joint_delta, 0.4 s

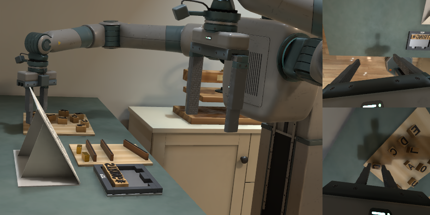R joints 87 57 -93 86 -92 85 96, 644 -450 45, 0 0 -100, -92 -38 0, 41. L joints 111 66 -91 106 -76 105 -138, 528 422 261, 0 0 -100, 0 -100 0, 128. Torso joints 680. Base. Camera 1073 1214 467, -47 -86 -20, -88 46 9

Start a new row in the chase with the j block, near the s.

R492499499498496491499500 B500500500
